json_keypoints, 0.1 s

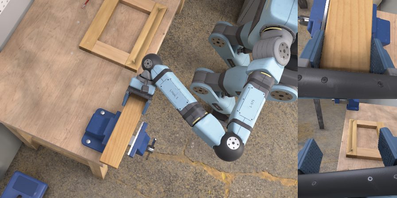R 517 -78 311, -7 99 -8, 96 8 26, 94. L 449 672 175, 0 84 -54, 100 0 0, 70. Camera 342 1084 1442, 5 -34 -94, -92 -39 9
{"right": {"points": [524.9, -197.6, 320.9, 462.3, -83.1, 296.3, 572.0, -73.5, 325.6]}, "left": {"points": [449.4, 571.2, 239.6, 494.0, 672.5, 175.1, 404.2, 672.2, 175.0]}}

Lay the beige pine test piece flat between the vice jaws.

{"right": {"points": [524.8, -198.1, 320.9, 462.2, -83.6, 296.2, 571.9, -74.0, 325.6]}, "left": {"points": [442.0, 572.1, 236.6, 481.5, 674.1, 173.0, 401.6, 673.7, 172.9]}}
